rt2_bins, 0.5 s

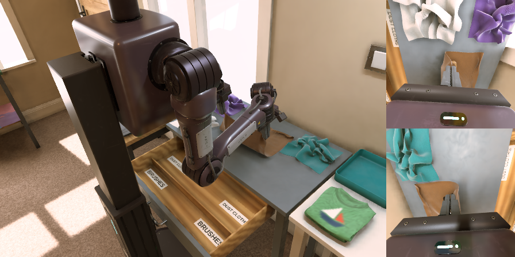R 457 -136 919, 18 0 -98, -98 0 -18, 2. L 455 113 919, 18 -1 -98, 98 0 18, 2. Base. Camera -245 -682 1613, 45 67 -59, 78 -61 -10

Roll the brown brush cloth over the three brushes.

0 103 129 120 129 123 128 247 100 129 120 128 124 128 247 128 128 128
